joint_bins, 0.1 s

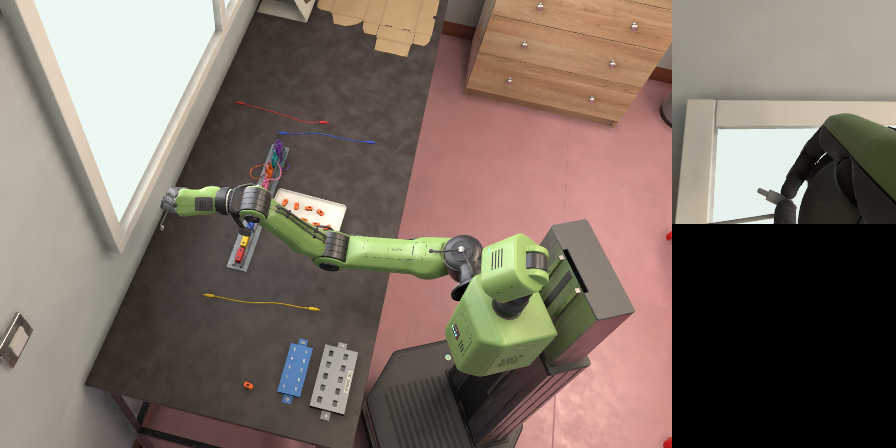R joints 68 24 74 -62 -47, 743 -455 342, 48 -75 -44, 87 34 37, 0, tips 17 38 106, 18 56 108, 6 45 63, -10 43 55. Torso joints 498. Base. Camera 674 492 1669, -19 -50 -84, -97 24 7

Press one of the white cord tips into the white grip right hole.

128 128 128 128 128 1 128 128 128 128 128 128 128 128 128 128 128 128 128 128 128 128
